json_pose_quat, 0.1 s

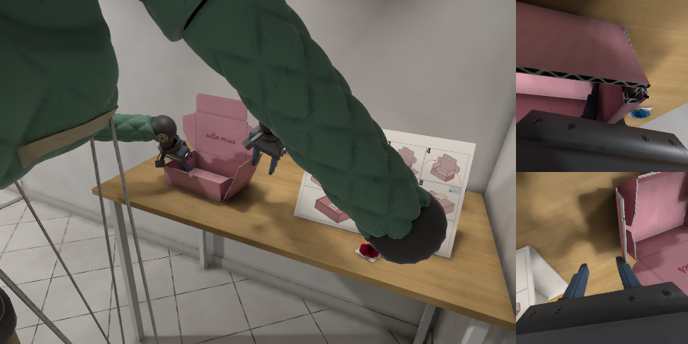R 641 -173 118, 25 22 -94, 8 96 25, 50. L 669 158 22, 48 3 -88, 11 99 9, 14. Base. Camera -229 -554 562, 82 38 -44, 43 -90 3
{"right": {"position": [0.641, -0.173, 0.118], "rotation": [0.120, 0.057, 0.984, 0.121], "gripper": 0.050}, "left": {"position": [0.669, 0.158, 0.022], "rotation": [0.248, 0.064, 0.966, 0.030], "gripper": 0.014}, "base": [0.000, 0.000, 0.000]}

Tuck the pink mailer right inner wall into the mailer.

{"right": {"position": [0.646, -0.144, 0.119], "rotation": [0.142, 0.066, 0.972, 0.176], "gripper": 0.061}, "left": {"position": [0.671, 0.158, 0.017], "rotation": [0.260, 0.062, 0.963, 0.037], "gripper": 0.012}}
